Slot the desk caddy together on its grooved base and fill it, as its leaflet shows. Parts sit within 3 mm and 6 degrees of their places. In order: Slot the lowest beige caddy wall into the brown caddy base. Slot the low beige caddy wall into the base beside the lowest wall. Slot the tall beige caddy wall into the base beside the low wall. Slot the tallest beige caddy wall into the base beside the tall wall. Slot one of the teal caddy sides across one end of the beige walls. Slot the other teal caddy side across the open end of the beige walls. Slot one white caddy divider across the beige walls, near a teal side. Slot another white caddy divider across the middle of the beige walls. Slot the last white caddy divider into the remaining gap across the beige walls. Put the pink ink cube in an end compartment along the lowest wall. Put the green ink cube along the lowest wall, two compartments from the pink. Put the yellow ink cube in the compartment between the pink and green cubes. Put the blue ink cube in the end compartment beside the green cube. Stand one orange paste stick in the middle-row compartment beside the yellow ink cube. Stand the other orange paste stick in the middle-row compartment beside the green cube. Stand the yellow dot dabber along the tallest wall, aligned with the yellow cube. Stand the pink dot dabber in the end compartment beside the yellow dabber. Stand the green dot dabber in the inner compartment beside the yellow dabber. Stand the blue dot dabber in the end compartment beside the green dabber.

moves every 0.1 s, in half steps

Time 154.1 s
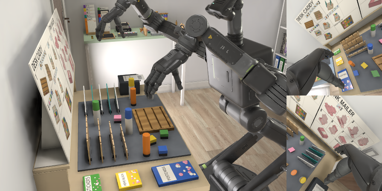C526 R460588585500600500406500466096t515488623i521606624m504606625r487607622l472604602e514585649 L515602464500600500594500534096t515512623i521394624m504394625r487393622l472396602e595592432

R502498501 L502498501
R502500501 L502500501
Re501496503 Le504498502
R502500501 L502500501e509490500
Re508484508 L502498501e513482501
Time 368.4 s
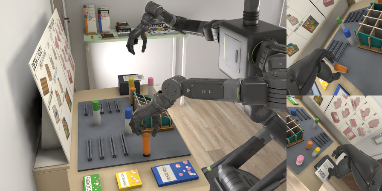C526 R491612607500600500411500455040t515519624i524574626m506574625r490540566l478539560e554596677 L500645466500600500595500468040t515481624i524426625m506426625r490460566l479461560e591584422

L503520499t500495500i500505500m500505500
L502510501i500505500m500505500
Lt500496500i500505500m500505500
Lt500496500i500505500m500505500
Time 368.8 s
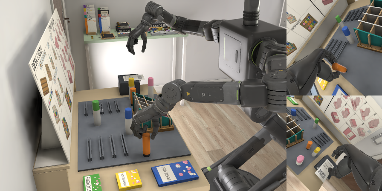C526 R491612607500600500411500455040t515519624i524574626m506574625r490540566l478539560e554596677 L500648466500600500595500468028t515476624i524433625m506432625r490460566l479461560e591585422

Lt500496500i500505500m500505500
Lt500496500i500505500m500505500
Lt500501500i500505500m500505500
Lt500495499i499502499m500502499
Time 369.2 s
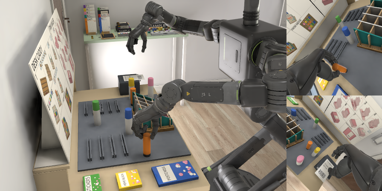C526 R491612607500600500411500455040t515519624i524574626m506574625r490540566l478539560e554596677 L500648466500600500595500468023t515475625i524437626m506437626r490460566l479461560e591585422

Lt501485496i499505498m500505497r500499498l500500498
Lt502476493i498508497m499508496r500500497
Lt502477493i498510497m499509496r500500497l501500497
Lt502477493i498511497m499511496r500500497
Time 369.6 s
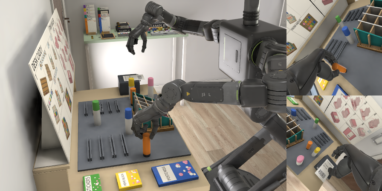C526 R491612607500600500411500455040t515519624i524574626m506574625r490540566l478539560e554596677 L500648466500600500595500468020t515472624i523436625m506436625r490460563l479461557e591585422

Lr500500497l501499497
Lt502478493i499512496r500500497
L502494501r500500497l500500498
L502486501r500499497l500500498
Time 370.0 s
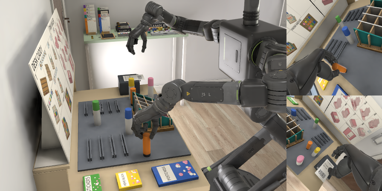C526 R491612607500600500411500455040t515519624i524574626m506574625r490540566l478539560e554596677 L500647466500600500595500468020t515472624i524437625m505437625r490460559l479460554e591585422

L502474501
L503456499
L501438498r499499498l500499499
L500428500e504476500
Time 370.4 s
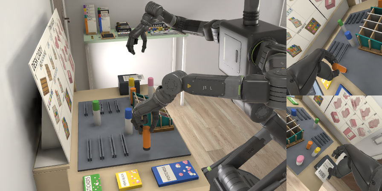C526 R491612607500600500411500455040t515519624i524574626m506574625r490540566l478539560e554596677 L500638466500600500595500468020t515472624i524437625m505437625r490459557l479460552e592583422

L502432501e504470502
L502444501r500498499l500499499e504476500
L502460501
L503466503
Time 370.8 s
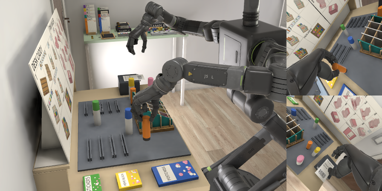C526 R491612607500600500411500455040t515519624i524574626m506574625r490540566l478539560e553596677 L500629466500600500595500468020t515472624i524437625m505437625r490457556l478458551e592579422

L502448510
L504436530
L508434556
L512446582
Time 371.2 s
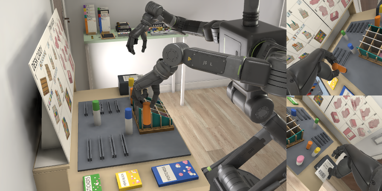C526 R491612607500600500411500455040t515519624i524574626m506574625r490540566l478539560e553596677 L501617473500600500595500468020t515472624i524437625m505437625r490457556l478458551e591575423

L513466600
L513486609e453472527
L514494613e449470532
L514496611e446468538
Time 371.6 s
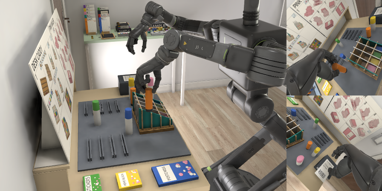C526 R491612607500600500411500455040t515519624i524574626m506574625r490540566l478539560e554595677 L503614495500600499595500468020t515472624i524437625m505437625r490457556l478458551e582570429

L515500614e442472542
L514500611e438472551
L514502607e439476554
L512508591e448482549
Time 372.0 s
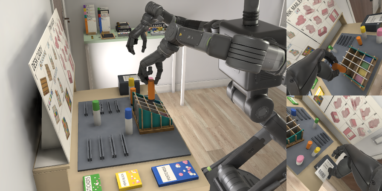C526 R491612607500600500411500455040t515519624i524574626m506574625r490540566l478539560e554596677 L506615517500600499595500468020t515472624i524437625m505437625r490457556l478458551e570564438

L511512568502500501500e461488540
L507518538e475502522
L504520515e487506510
L504522502
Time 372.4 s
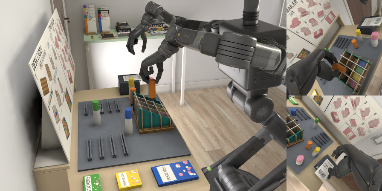C526 R491612607500600500411500455040t515519624i524574626m506574625r490540566l478539560e553596677 L507619524500600500595500468020t515472624i524437625m505437625r490457556l478458551e564563444

L503524499
L503520499
hold
hold
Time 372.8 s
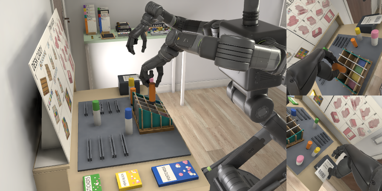C526 R491612607500600500411500455040t515519624i524574626m506574625r490540566l478539560e553596677 L507623524500600500595500468020t515472624i524437625m505437625r490457556l478458551e563565444

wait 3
L502498496
L502498495
hold
hold
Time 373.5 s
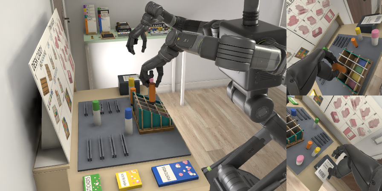C526 R491612607500600500411500455040t515519624i524574626m506574625r490540566l478539560e554596677 L507623524500600500595500468020t515472624i524437625m505437625r490457556l478458551e564565444

hold
L505504498
L505510498
L505514498
L503516497
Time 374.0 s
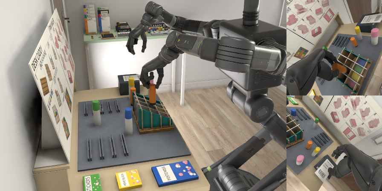C526 R491612607500600500411500455040t515519624i524574626m506574625r490540566l478539560e554596677 L507624524500600500595500468020t515472624i524437625m505437625r490457556l478458551e564566443

L503526499
L503538499
L503548499
L503552499
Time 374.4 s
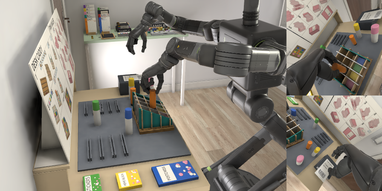C526 R491612607500600500411500455040t515519624i524574626m506574625r490540566l478539560e553596677 L508632524500600500595500468020t515472624i524437625m505437625r490457556l478458551e562570443

L503556499e492526499
L503554497
L503540499
L503524499t502483495i498509497m500508497
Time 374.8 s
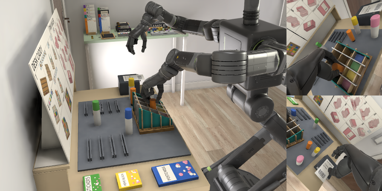C526 R491612607500600500411500455040t515519624i524574626m506574625r490540566l478539560e554595677 L508642524500600500595500468020t515472624i524437625m505437625r490457556l478458551e560576444

L501508498t501494499i499503499m500503499
L501504498t500501500i500499500m500499500
Lt500501500i500499500m500499500
Lt500501500i500498500m500498500
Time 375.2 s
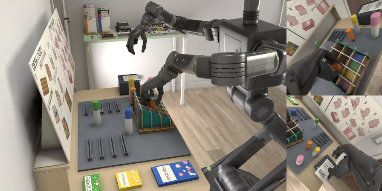C526 R491612607500600500411500455040t515519624i524574626m506574625r490540566l478539560e554595677 L507644524500600500595500468024t515474625i524435625m506435626r490457556l478458551e560577444

Lt500502500i500498500m500498500
Lt500505500i500494500m500494500r500501501l500501501
Lt500506500i500494500m500493500r500501502l500500503
Lt500503500r500502506l500501503
Lm501498500r500501504l501502506
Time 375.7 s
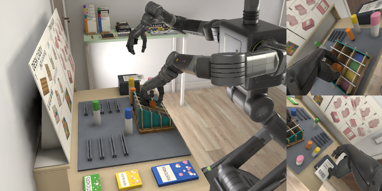C526 R491612607500600500411500455040t515519624i524574626m506574625r490540566l478539560e554595677 L507644524500600500595500468036t515479625i524429625m506428626r490458559l478459554e560577444

Lr500501507
Lr500501505l500500503
R502502490 L503490497r500501503l500500502
R499510478500498500500 L503478497r500500501
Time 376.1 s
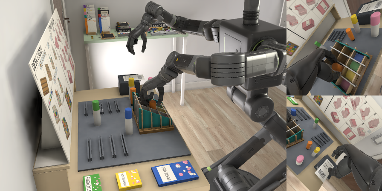C526 R490612607500600500411500455040t515519624i524574626m506574625r490540566l478539560e554595677 L508644524500600500595500468036t515479625i524428625m506428626r490460565l478461558e560577444

R497524457500494500500 L503470497
R492540433500488500500 L502470495
R490552413502482501500 L505472483
R488558403499478502500 L509474465
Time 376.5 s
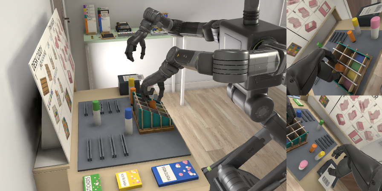C526 R489620596500600500414500449040t515519624i524574626m506574625r490540566l478539560e546600671 L508638523500600500595500468036t515479625i524428625m507428626r490460566l478461559e562574443

R490562399499478502500 L514472438500496500500e549484458
R490562399499478502500 L520466415500492500500e570486446
R490556408500482500500 L525462399500490500500e587490438
R493548422500486500500 L526462391501490498500e595498439
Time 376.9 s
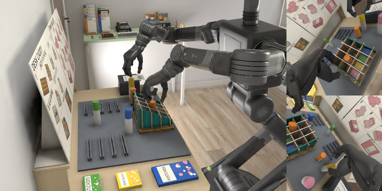C526 R486632576500600500422500437040t515519624i524574626m506574625r490540566l478539560e536608660 L511633508500600500596500472036t515479625i524428625m507428626r490460566l478461559e574572433

R495534443499492502500 L525458389501488498500
R497526462499496502500 L526458391500486500500
R498522479 L526460391500486500500
R500520491 L526460391498486499500
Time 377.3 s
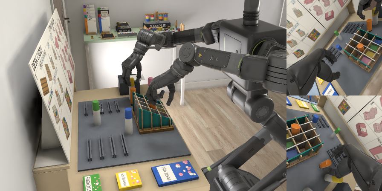C526 R485639567500600500425500434040t515519624i524574626m506574625r490540566l478539560e533611653 L515625486500600501598501481036t515479625i524428625m507428626r490460566l478461559e594574423

R501516498 L524460390498486499500
L525458393498488499500
L523460394500490500500
L523462399500490500500
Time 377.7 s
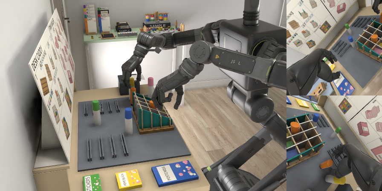C526 R484641567500600500425500434040t515519624i524574626m506574625r490540566l478539560e533613653 L520617464500600500599500489036t515479625i524428625m507428626r490460566l478461559e610578418

L520468415500492500500
L517474437498494499500
L509484465
L504492486
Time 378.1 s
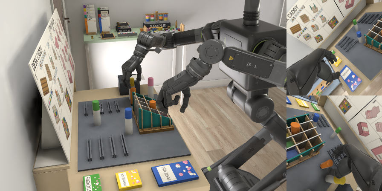C526 R485641567500600500425500434040t515519624i524574626m506574625r490540566l478539560e533613653 L523612450500600500600500494036t515479625i524428625m507428626r490460566l478461559e617581417

hold
hold
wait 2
L500498504
L499498506
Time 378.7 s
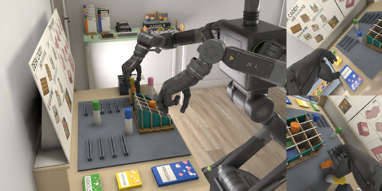C526 R484641567500600500425500434040t515519624i524574626m506574625r490540566l478539560e533613653 L523612450500600500600500494036t515479625i524428625m507428626r490460566l478461559e617581417

hold
hold
hold
R500510500
